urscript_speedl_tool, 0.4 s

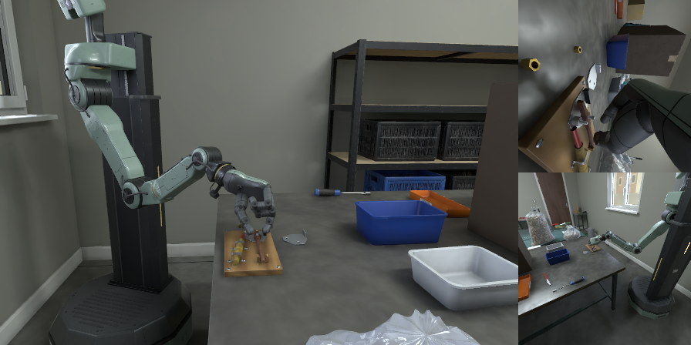R 2 304 736, 13 60 -79, 99 -7 10, 9, tips 20 36 149, 21 75 150, 8 52 90, -13 48 79. Base. Camera 361, 0 22 98, 100 -1 0

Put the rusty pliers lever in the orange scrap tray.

speedl(in_tool([0.026, -0.003, 0.020, 0.00, 0.00, 0.00]), a=5)
rq_move(235)
set_thumb([0.000, 0.000, 0.000])
set_index([0.000, 0.000, 0.000])
set_middle([0.000, 0.000, 0.000])
set_ring([0.000, 0.000, 0.000])
set_base([0.000, 0.000, 0.000])
